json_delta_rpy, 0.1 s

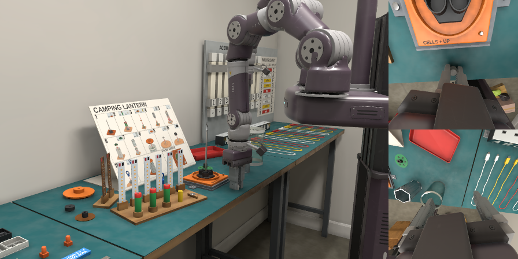R 323 -433 254, 0 0 -100, 0 -100 0, 94. L 290 14 16, 0 0 -100, -56 -83 0, 17. Base. Camera 144 1152 407, 25 -95 -18, -97 -25 2

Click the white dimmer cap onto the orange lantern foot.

{"left": {"position": {"x": -0.3, "y": -0.1, "z": 1.7}, "grip": 0.00}}
